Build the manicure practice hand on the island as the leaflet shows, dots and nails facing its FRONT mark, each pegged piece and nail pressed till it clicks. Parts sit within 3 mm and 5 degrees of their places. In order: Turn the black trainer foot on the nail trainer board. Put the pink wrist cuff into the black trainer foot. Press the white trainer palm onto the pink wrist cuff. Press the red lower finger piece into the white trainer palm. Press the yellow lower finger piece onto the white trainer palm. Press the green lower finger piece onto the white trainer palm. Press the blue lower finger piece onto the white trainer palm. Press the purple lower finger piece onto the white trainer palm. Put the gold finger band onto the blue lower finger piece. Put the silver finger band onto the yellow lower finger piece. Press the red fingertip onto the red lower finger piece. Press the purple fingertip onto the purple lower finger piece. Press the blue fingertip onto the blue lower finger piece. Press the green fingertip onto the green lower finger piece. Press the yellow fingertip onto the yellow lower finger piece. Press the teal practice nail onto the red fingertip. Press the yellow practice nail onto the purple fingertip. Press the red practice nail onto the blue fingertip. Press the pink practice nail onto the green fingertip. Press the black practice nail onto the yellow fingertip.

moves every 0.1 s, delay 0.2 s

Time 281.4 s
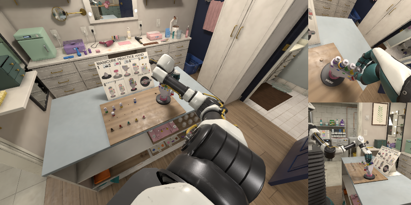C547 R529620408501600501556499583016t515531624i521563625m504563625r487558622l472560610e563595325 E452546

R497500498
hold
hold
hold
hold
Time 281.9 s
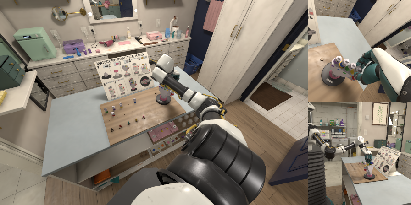C547 R529621408501600501556499583017t515531624i521563625m504563625r487558622l472560610e562596324 E452546

hold
R500504499
R500509499
R500515499
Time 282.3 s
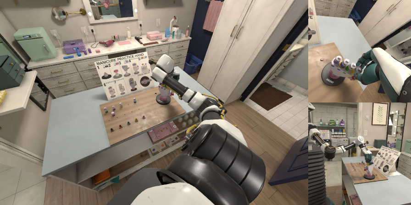C547 R529621408501600501556499583017t515531624i521563625m504563625r487558622l472560610e562596324 E452546

R501516500
R501515499
R501510499
R500505499
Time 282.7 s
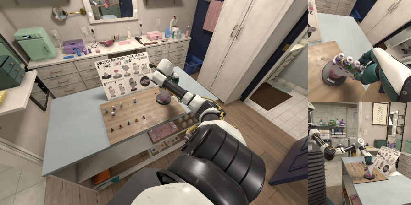C547 R529628408501600501556499583017t515531624i521563625m504563625r487558622l472560610e562599322 E452546

hold
hold
Rt501507498i500497499m500497499
Rt500502500i500499500m500499500
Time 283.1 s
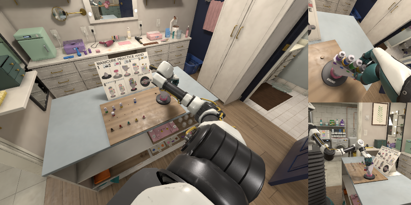C547 R529629408501600501556499583017t515531624i521563625m504563625r487558622l472560610e562599322 E452546

Rt500499500i500501500m500501500r500501500l500501500
Rt500497500i500503500m500504500r500504500l500504500
Rt500496500i500505500m500506500r500506500l500506500
hold
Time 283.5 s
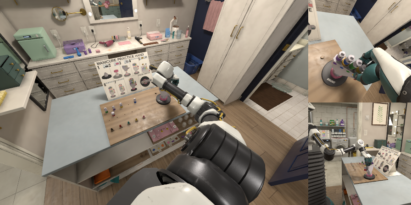C547 R529629408501600501556499583019t515529625i522564625m504563625r487559622l472560610e562599322 E452546

Rt500497500r500508500l500508500
hold
R499496499
R499491499
